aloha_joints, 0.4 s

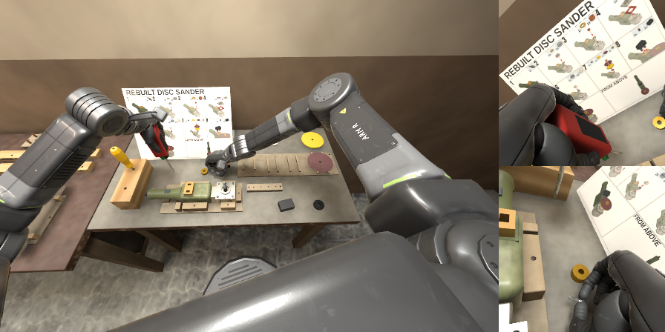R joints 88 17 -134 79 62 -4 59, 503 -7 18, -12 22 -97, 77 64 5, 0, tips 18 35 106, 19 54 108, 7 43 69, -9 41 61, -21 40 55. L joints 62 36 -54 106 45 -86 44, 521 136 231, 0 0 -100, -98 19 0, 36, tips 15 -20 124, 20 -71 126, 4 -71 126, -12 -69 120, -28 -67 109. Torso joints 358. Base. Head -17 53. Camera 67 -21 640, 56 -18 -81, -30 -95 0
[1.082, 0.630, -0.950, 1.854, 0.785, -1.503, 0.763, 0.37, 0.015, -0.020, 0.124, 0.020, -0.071, 0.126, 0.004, -0.071, 0.126, -0.012, -0.069, 0.120, -0.028, -0.067, 0.109, 1.531, 0.299, -2.345, 1.382, 1.085, -0.069, 1.025, 0.00, 0.018, 0.035, 0.106, 0.019, 0.054, 0.108, 0.007, 0.043, 0.069, -0.009, 0.041, 0.061, -0.021, 0.040, 0.055, 0.358, 0.000, 0.000, 0.000, -0.304, 0.933]

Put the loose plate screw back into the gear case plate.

[1.084, 0.630, -0.950, 1.856, 0.786, -1.506, 0.764, 0.22, 0.016, -0.057, 0.111, 0.020, -0.051, 0.120, 0.004, -0.061, 0.122, -0.011, -0.061, 0.118, -0.028, -0.067, 0.109, 1.511, 0.508, -2.161, 1.657, 0.770, -0.361, 0.989, 0.00, 0.018, 0.037, 0.105, 0.020, 0.052, 0.106, 0.007, 0.043, 0.069, -0.010, 0.041, 0.062, -0.021, 0.040, 0.055, 0.358, 0.000, 0.000, 0.000, -0.303, 0.933]
